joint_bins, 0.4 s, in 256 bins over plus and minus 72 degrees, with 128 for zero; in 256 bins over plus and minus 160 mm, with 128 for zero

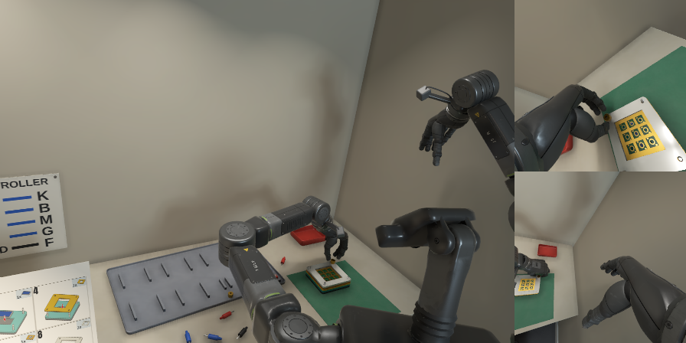R joints 148 8 -78 42 -94 106 -145, 545 -85 1294, 0 0 -100, 100 -1 0, 96, tips 15 -12 123, 21 106 124, 4 106 125, -13 107 122, -28 104 102. L joints 103 33 -87 79 94 -56 -7, 632 93 863, 1 0 -100, -62 78 -1, 22, tips 15 -29 124, 24 -66 125, 6 -66 125, -10 -40 66, -21 -39 59. Torso joints 163. Base. Camera -459 280 1599, 92 9 -39, 14 -99 10

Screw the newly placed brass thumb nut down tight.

128 128 128 127 128 128 128 255 128 128 128 128 128 128 128 128 128 128 128 128 128 128 128 134 123 120 145 80 108 226 59 128 128 128 128 128 128 128 128 128 128 128 128 128 128 128 127 128 128 128
